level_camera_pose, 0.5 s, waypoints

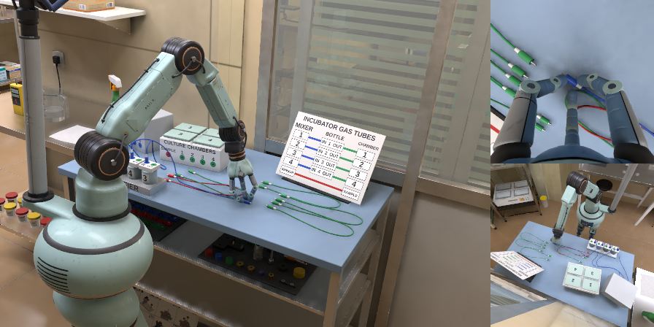R 44 872 1604, 23 97 -11, -88 25 40, 20, tips 0 -18 147, 15 9 146, -15 9 146. Base. Camera 897, 2 42 91, 100 -5 0
R511718651523597489412525540020t500500500i500500500m500500500 B500500500

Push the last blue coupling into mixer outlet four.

R511720651523597489412525540020
